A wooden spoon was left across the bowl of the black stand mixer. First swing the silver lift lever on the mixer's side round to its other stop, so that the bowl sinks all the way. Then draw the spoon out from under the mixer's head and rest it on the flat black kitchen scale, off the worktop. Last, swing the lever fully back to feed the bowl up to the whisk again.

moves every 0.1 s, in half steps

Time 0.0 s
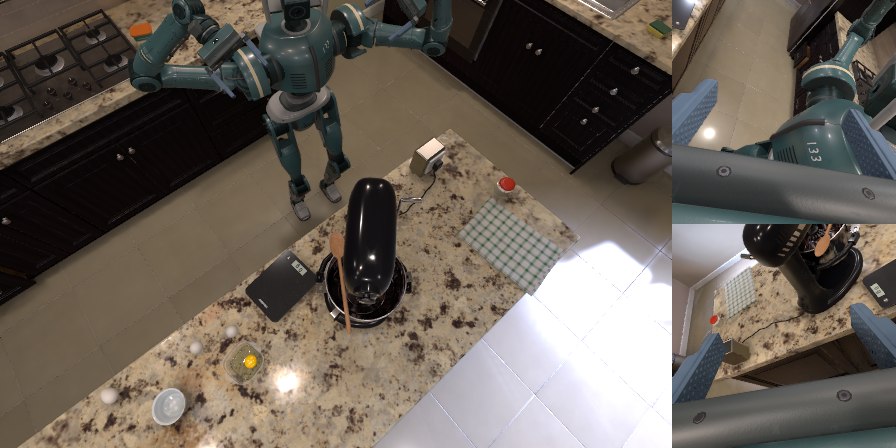C567 R443658421566547441425533443110e352683454 L530657477419539456442461572110e592706523

L500500500500500500460
L503508478503492505460
L511520445507480512460
L516528422512470517460
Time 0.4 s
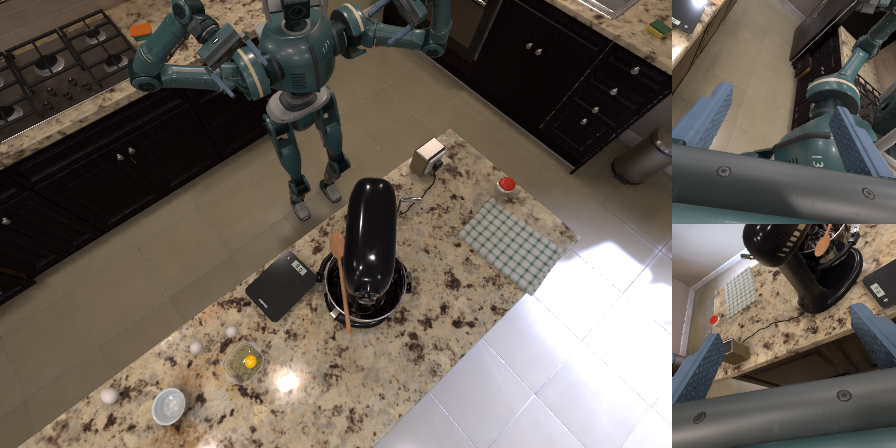C567 R443658421566547441425533443110e352683454 L531659472420537452440457567086e593708524

L518530416512468517460
L518530416512468517465
L517530418512468519500
L519530418512468519500
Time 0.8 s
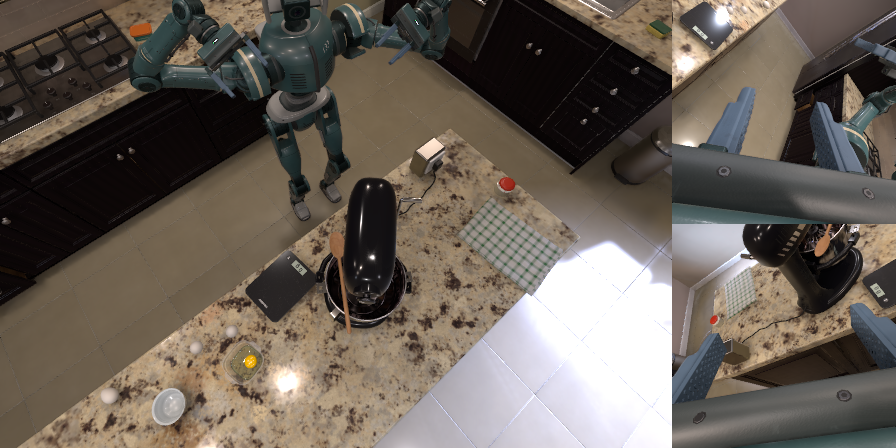C567 R443658421566547441425533443110e352683454 L535665455429532438433443548050e593712524

L519530418512468519500
L520530416512468519500
L519532418512466519500
L519532418512466519500
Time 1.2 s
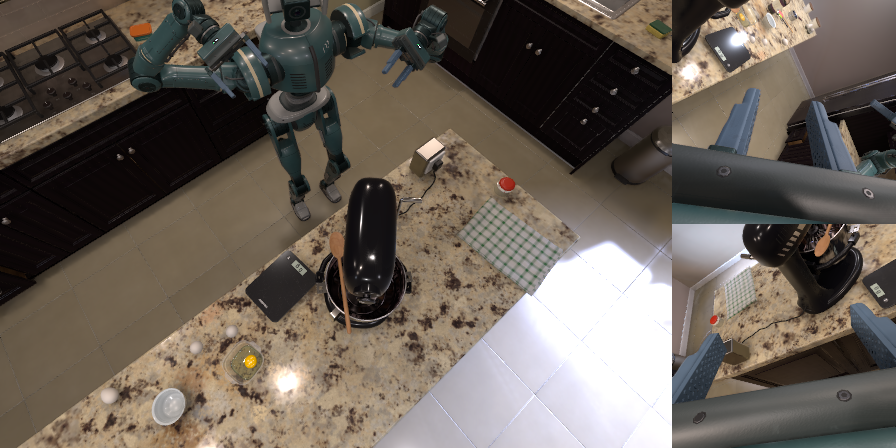C567 R443658421566547441425533443110e352683454 L539672437440529425433430526042e592714522

L519532420510468519500
L521534421510468519500
L521534421512468519500
L521534421512468519500
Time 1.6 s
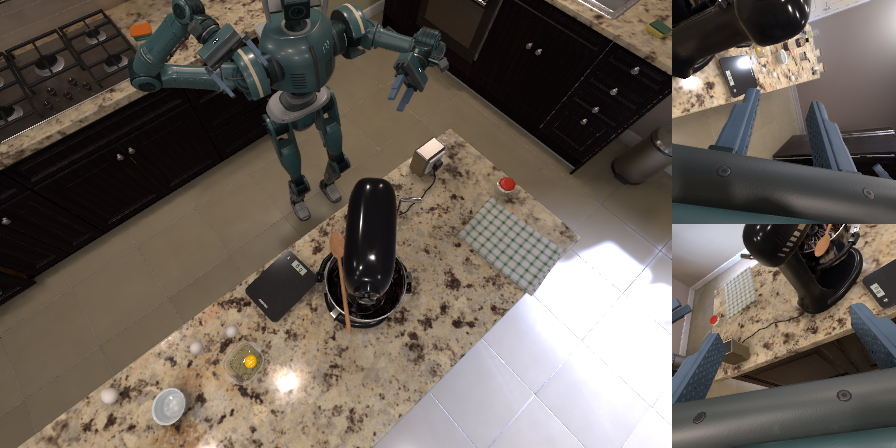C567 R443658421566547441425533443110e352683454 L543680418457529414441419502042e591715517

L520534423510468519500
L522536423510468519500
L520536424510468521500
L520536424510468521500
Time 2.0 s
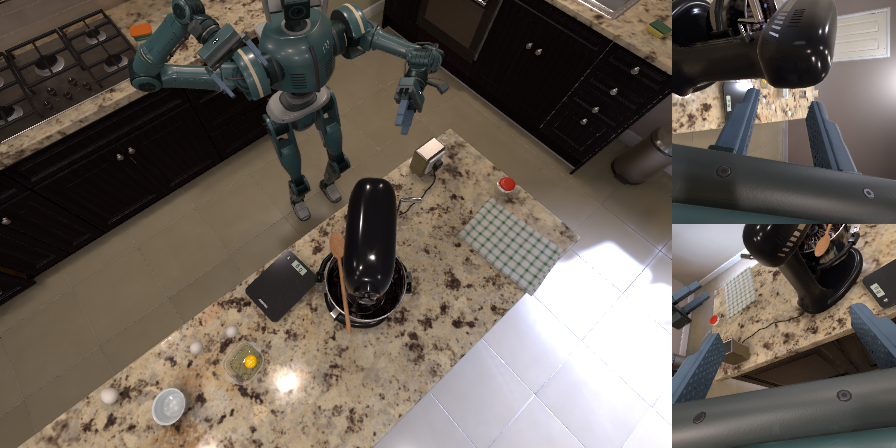C567 R443658421566547441425533443110e352683454 L547687402473530409455412484042e588715509

L520536424510468521500
L520536424510466519500
L519538426510466519500
L519538426510468521500
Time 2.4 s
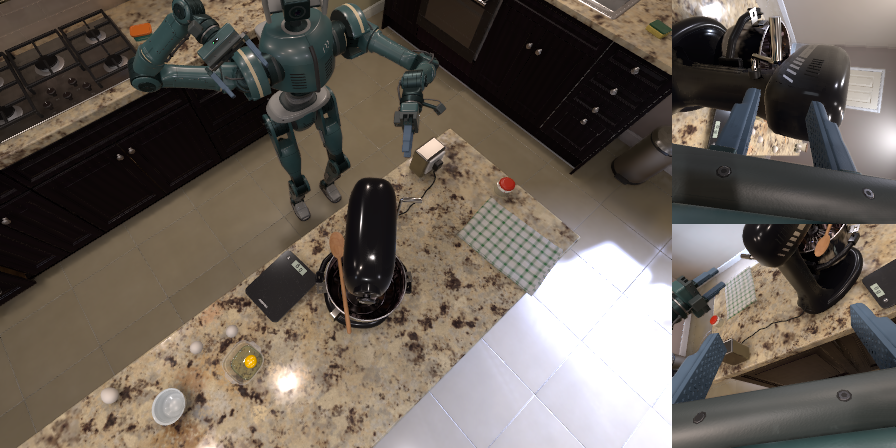C567 R443658421566547441425533443110e352683454 L551695386490534406474409469042e582716499

L519540426510468521500
L517540428508468518500
L514538431508468518500
L510528449507476514500
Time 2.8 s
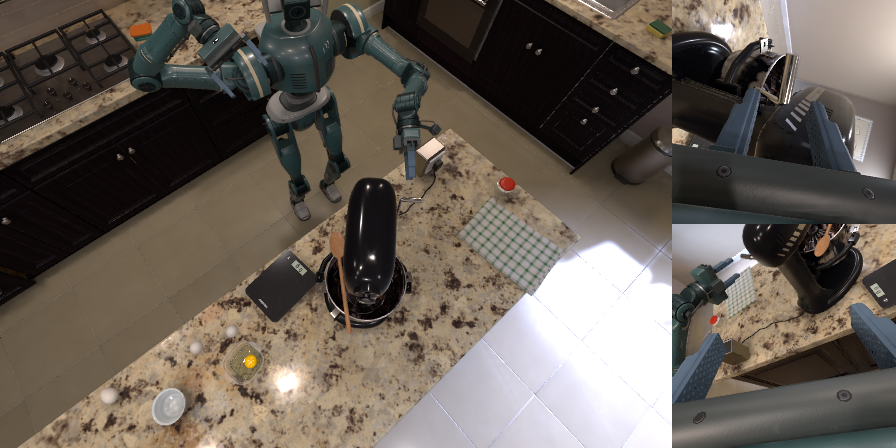C567 R443658421566547441425533443110e352683454 L555703371506540408494409460042e572716487

L505514477503488507500
hold
L501500502
hold
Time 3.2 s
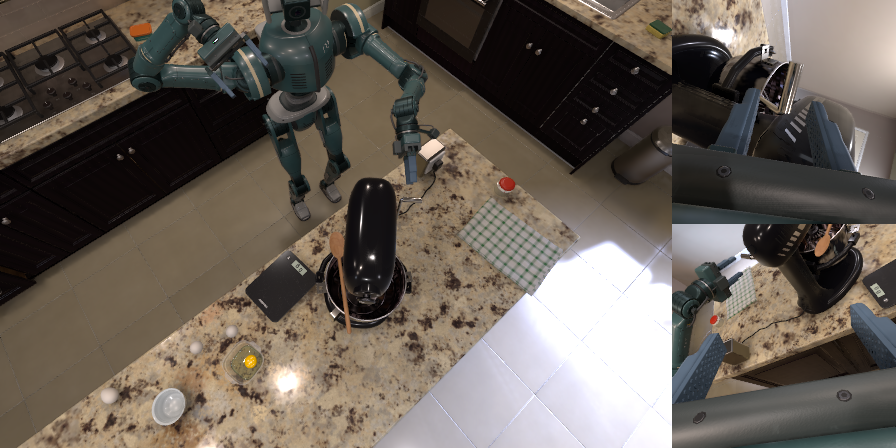C567 R443658421566547441425533443110e352683454 L555704370508540409497409460042e570716485

hold
L501506469500500500494
L504516439
L502522429
